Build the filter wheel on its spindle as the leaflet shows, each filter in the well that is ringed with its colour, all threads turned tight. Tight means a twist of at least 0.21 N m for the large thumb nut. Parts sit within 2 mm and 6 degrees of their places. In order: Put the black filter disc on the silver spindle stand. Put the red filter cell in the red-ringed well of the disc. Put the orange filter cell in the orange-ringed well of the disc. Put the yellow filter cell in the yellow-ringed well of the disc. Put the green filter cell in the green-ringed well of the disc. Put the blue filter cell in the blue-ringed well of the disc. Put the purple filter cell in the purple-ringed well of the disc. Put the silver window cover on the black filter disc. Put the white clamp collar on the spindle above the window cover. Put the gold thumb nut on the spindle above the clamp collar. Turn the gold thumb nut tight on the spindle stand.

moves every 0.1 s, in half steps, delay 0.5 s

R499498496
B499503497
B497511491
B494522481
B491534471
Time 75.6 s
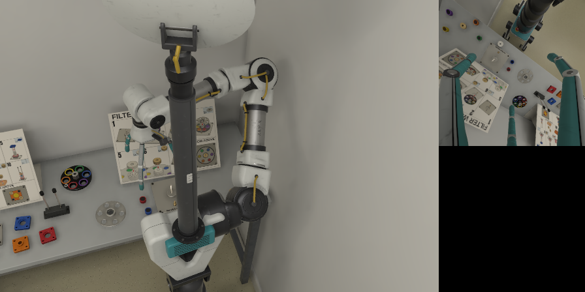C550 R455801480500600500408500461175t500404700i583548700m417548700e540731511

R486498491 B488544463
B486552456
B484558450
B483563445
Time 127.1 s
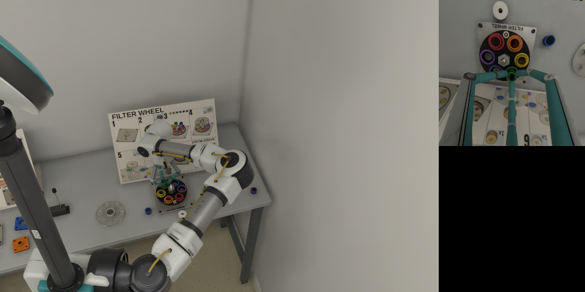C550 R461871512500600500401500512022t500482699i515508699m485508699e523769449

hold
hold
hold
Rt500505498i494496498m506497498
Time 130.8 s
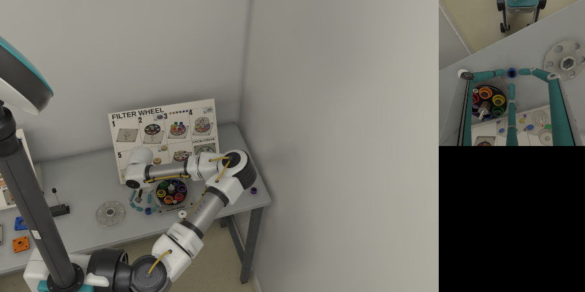C550 R447875484500600500420500560036t500476700i521512700m479512699e524766448

R499516499
hold
R497504497
hold
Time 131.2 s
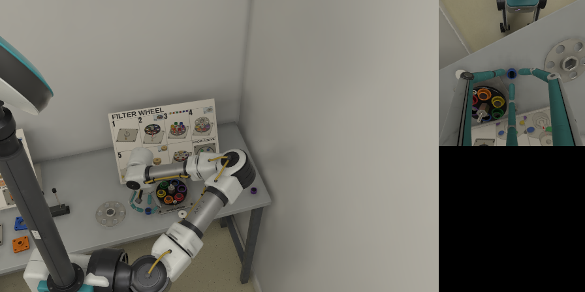C550 R448878484500600500420500560036t500476700i521512700m479512699e523767449

hold
hold
Rt500503500i497498500m502499500
Rt500506500i495497500m504498500
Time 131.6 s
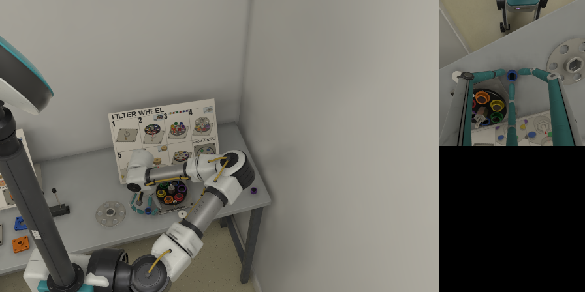C550 R448880484500600500420500560036t500476700i521512700m479512699e523769449

Ri495497500
Rt500506500i495497500m504498500
Rt500506500i495497500m504498500
Rt500502499i499499499m504498500
Rt500503499i495497498m503498499
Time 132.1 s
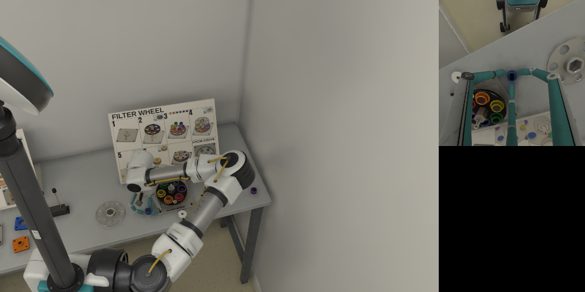C550 R447880484500600500420500560030t500479700i518511700m481511699e523769449

Rt500507497i490494496m509494497
R499496499t500508497i489494496
R499480499
R499458499t500507498m509495497
R500428503500496500500i491494497
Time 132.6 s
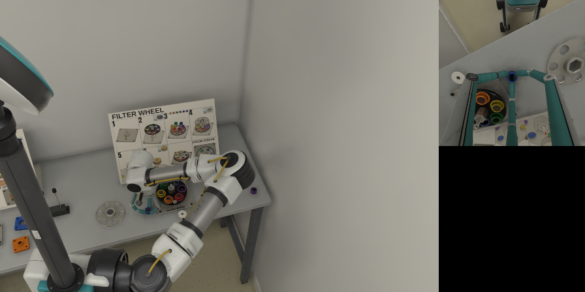C550 R447880484500600500420500560023t500483700i516509700m484510700e523769449

R504402507499492501500e514448474
R513382520500486500500
R525376534500484500500
R543388553500480500500
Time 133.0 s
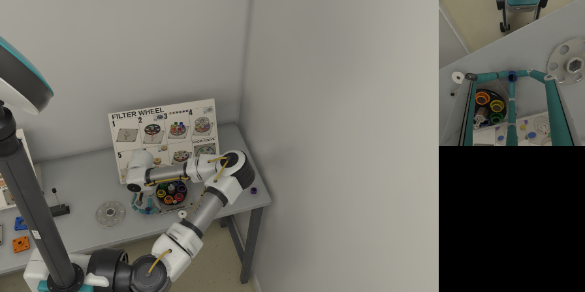C550 R448879484500600500420500560021t500484699i514509699m484509700e523768449

R559410573499478499500
R572446591499478499500e513498488
R579478604500478500500e507512499
R579520601500478500500
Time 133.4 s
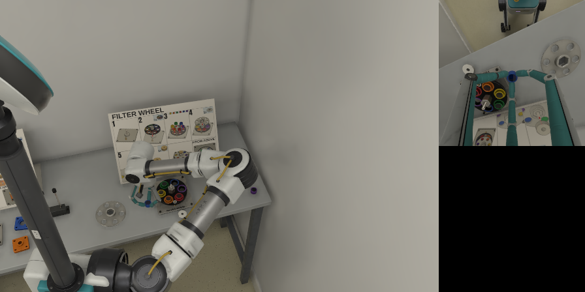C550 R449864486500600500417500556021t500484699i514509699m484509700e525759444

R571552592500480500500
R555580569501482499500m510495496
R536594548501484499500
R520588525e496548517
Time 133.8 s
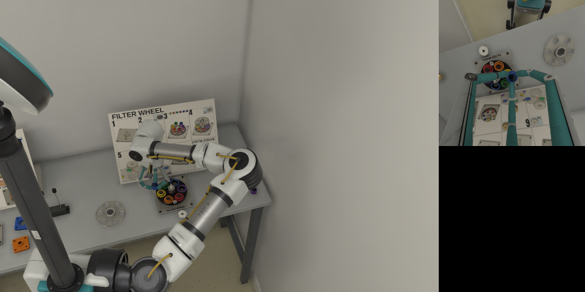C550 R458851498500600500411500546021t500484699i514509699m484510700e528757442

R508572512e497534511
R503544503501496499500
R499522499
Ri489495497m509494497
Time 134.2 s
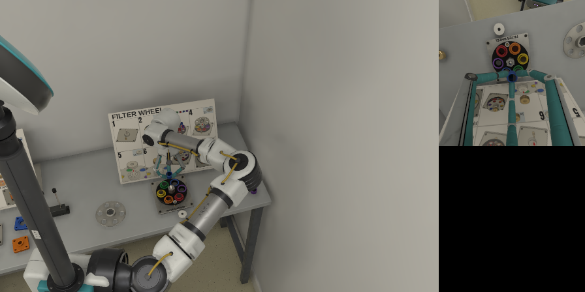C550 R469859512499600499407500536021t500484699i515508700m484510699e527765445

hold
hold
R497502497503500500500t500505499i492495497m507496497
R497504497
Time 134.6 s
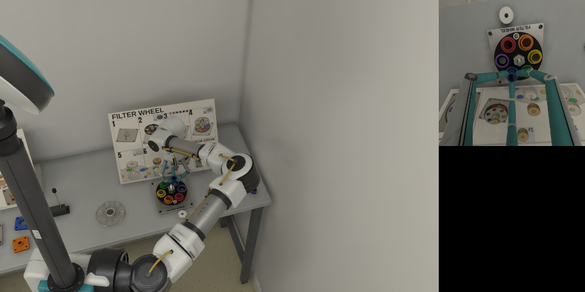C550 R472871515500600499405500533021t500484699i515508700m485510699e526769447

R497510497
R499510499i492496497
R499512499
R499510499
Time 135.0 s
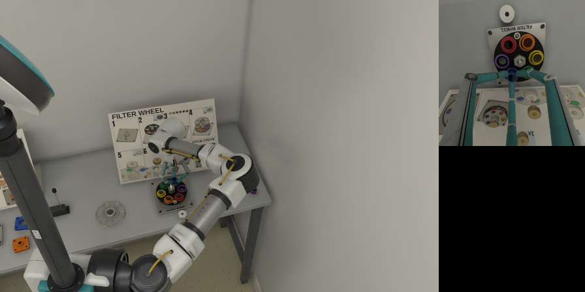C550 R472871515500600499405500532021t500484699i514509700m484509699e526769447

hold
hold
hold
hold
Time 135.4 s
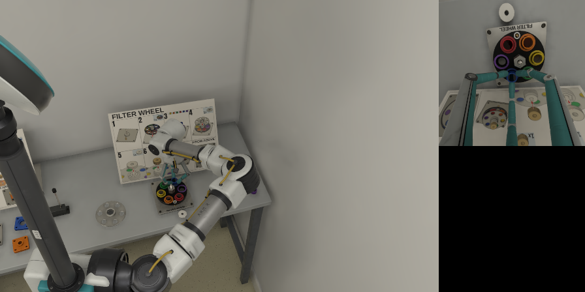C550 R471873515500600500405499532022t500484699i514508700m484509699e527770447

Rt500504499i493497498m506497499
Rt500501500i498499500m502499500
Rt500499500i501500500m499500500
Rt500499500i501501500m499500499
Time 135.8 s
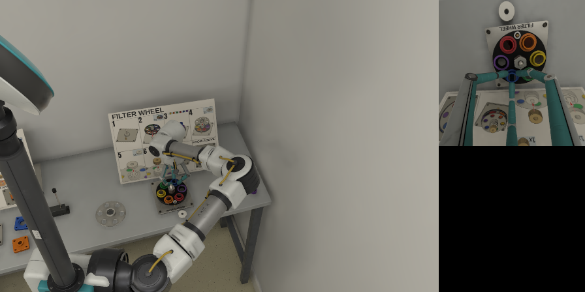C550 R471874515500600500405499532022t500484699i515508699m484509698e527771447

Rt500498500i502501500m499501500
Rt500497500i502501500m498501500
Rt500493500i506503500m496503500
Rt500493500i506504500
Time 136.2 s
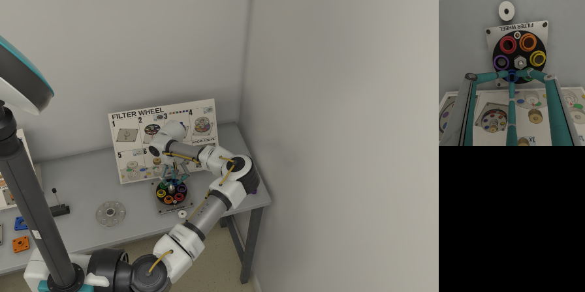C550 R471874515500600500405499532023t500483700i515509700m483510699e527771447

Rt500494500i506504500m498501500
Rt500496500m500500501
R497496497t500499500i500500499
R499482499t500506499i492495499m505497499
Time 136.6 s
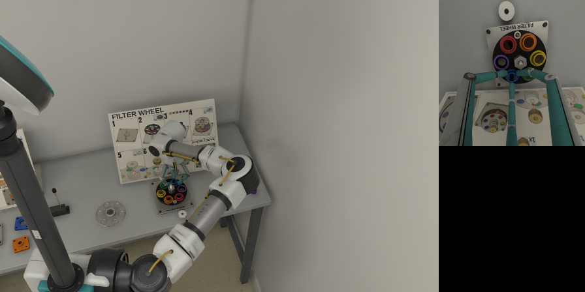C550 R471874515500600500405499532029t500479699i518510699m481511699e527771447

R503462497t500510498i488493497m509494497
R524444497t500509498
R553438495t500496501i505503501m495503501
R587444494i509505503e546480453
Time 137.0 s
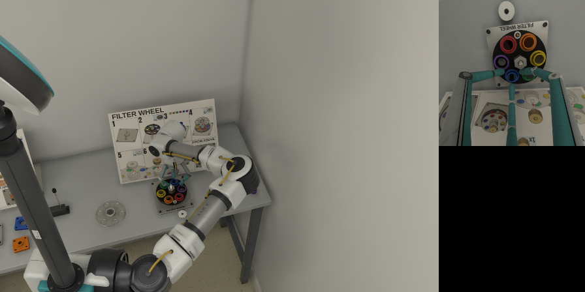C550 R471874515500600500405499532039t500473699i523513699m479512699e527771447

R612458492
R628472492m498501501
R635484490
R638490491e552512441
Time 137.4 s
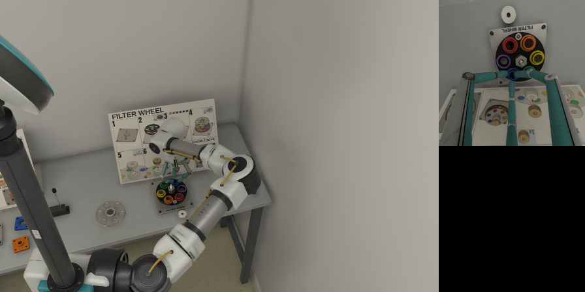C550 R475868514500600501405499532021t500482698i513508697m486508697e529768444

R638492491e545508445
R638494491500500497500
R638496491
R638500491
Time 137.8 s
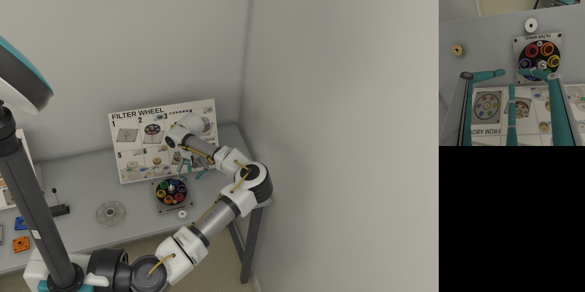C550 R494863513499600500405499532036t500476699i521512700m479512699e538768435

R638504491
R636510489e523518468
R632520490e516520479
R616534491e510520488
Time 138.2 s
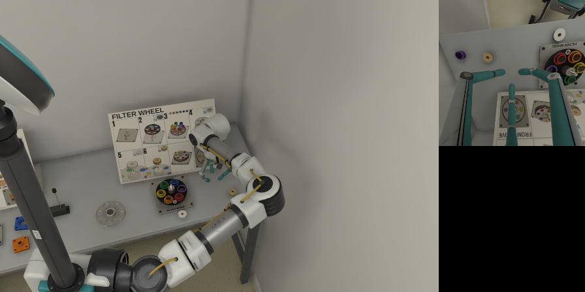C550 R516862512499600500405499532036t500476699i521512700m479512699e545769426

R598548492
R567554493
R538550497
R516536496
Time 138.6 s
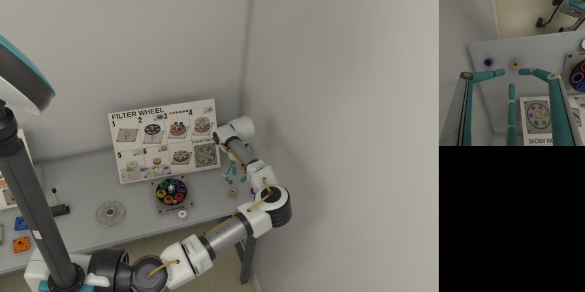C550 R538864511500600500405499532036t500476699i521512700m479512699e549772420

hold
hold
hold
hold
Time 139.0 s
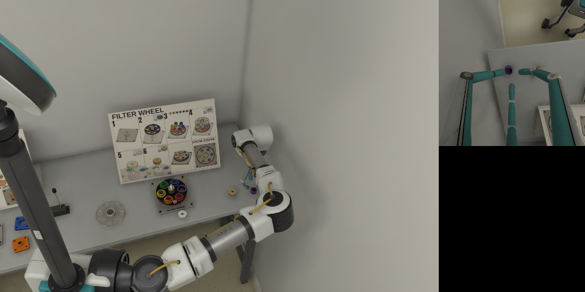C550 R551872510500600500405500532036t500476699i521512700m479512699e550776420

R497504500
R497512500
R497520500
R497524500
R499522499
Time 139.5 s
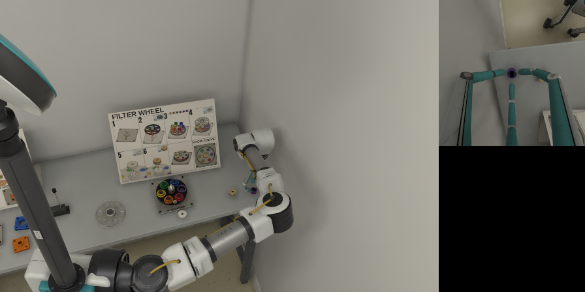C550 R552875510500600500405500532036t500476699i521512700m479512699e550777420

R499516499
hold
hold
hold
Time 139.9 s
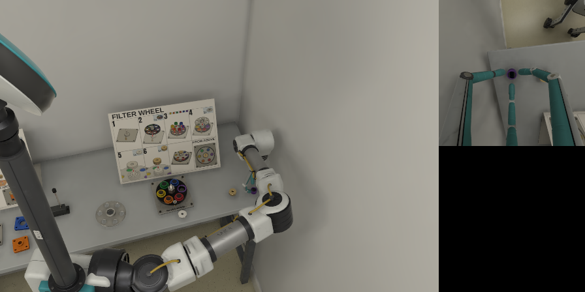C550 R552878510500600500405500532036t500476699i521512700m479512699e550778421

hold
Rt500504500i496497500m504498500
hold
Rt500504500i495497500m504498500
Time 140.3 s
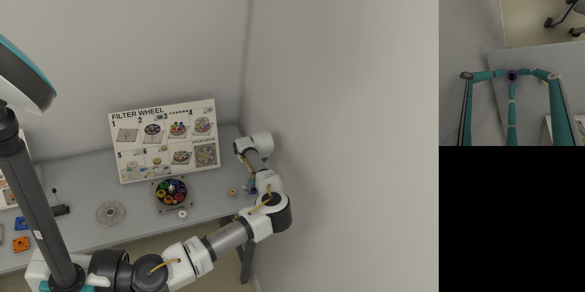C550 R552880510500600500405500532036t500476699i521512700m479512699e550779421

Rt500504500i495498500m504498500
Rt500504500i495498500m504498500
Rt500504500i495498500m504497500
Rt500502499i495497498m504497498
Rt500506498i490494496m510494496
R496488498t500508497i489493495m511494495
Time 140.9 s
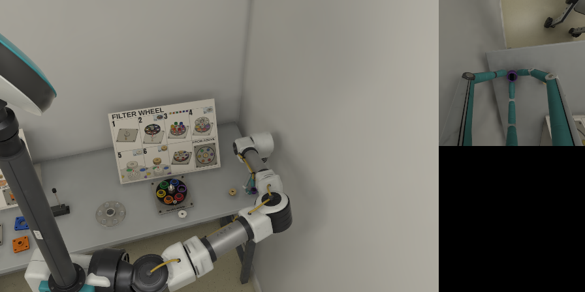C550 R552880510500600500405500532026t500480699i516509700m483510699e550779421

R494472497i490494496m511495496
R480450496
R459434497499498499500m510495497e497474497
R427430497499494499500e494468503
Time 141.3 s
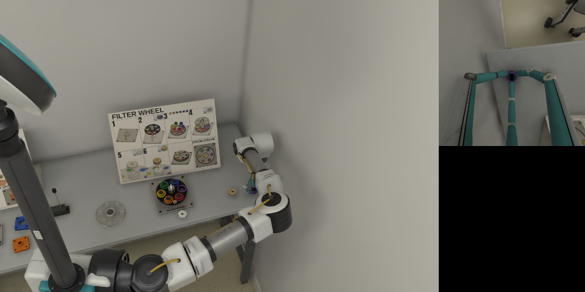C550 R552880510500600500405500532022t500482699i514508700m484508699e550779421

R398440495497492500500e491470505
R376456494499490501500e488476514
R366470493499488501500e486484518
R360482492499488501500e480486529
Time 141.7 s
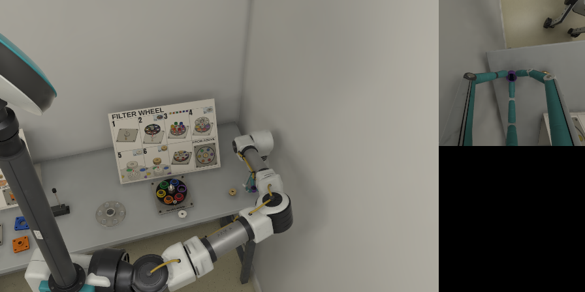C550 R550875510500600501405500532021t500482699i514508699m485509699e550777420

R357490492500488500500e479488530
R355494492500488500500e473488538
R356498491500486500500e470490541
R357498492499486501500e464490547
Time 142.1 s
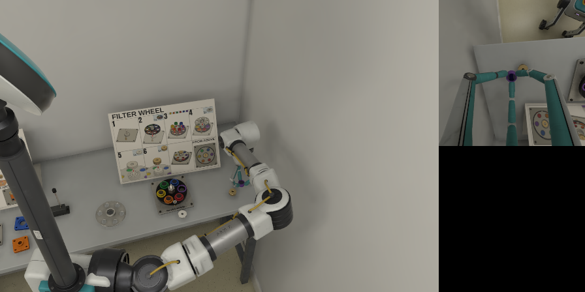C550 R533867510500600500404500527021t500483699i514508699m485509699e549772421

R357502492499488501500e460492551
R363504492499490501500e458492549
R371508493501492501500e457498550
R394516494501492501500e460500545
